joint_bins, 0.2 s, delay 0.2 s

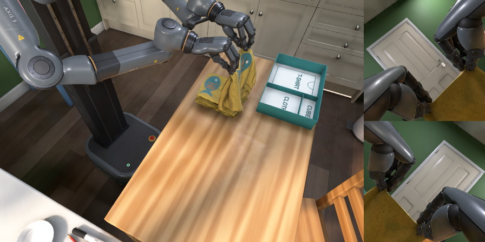R joints 35 20 -69 87 -38 -50 84, 594 111 1076, 60 16 -78, 72 31 62, 0, tips 16 37 124, 24 51 125, 6 51 125, -13 47 121. L joints -7 34 -23 109 -33 -27 59, 584 227 1077, 62 1 -78, -78 12 -62, 0, tips 14 -39 123, 24 -51 125, 6 -54 125, -13 -48 121. Torso joints 855. Base. Camera 789 -438 1541, -35 49 -80, 82 57 -1

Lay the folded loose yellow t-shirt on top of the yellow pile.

131 120 127 117 126 129 131 0 128 128 128 128 128 128 128 128 128 128 128 128 127 131 132 124 130 134 129 0 128 128 128 128 128 128 128 128 128 128 128 128 128 128 128 128
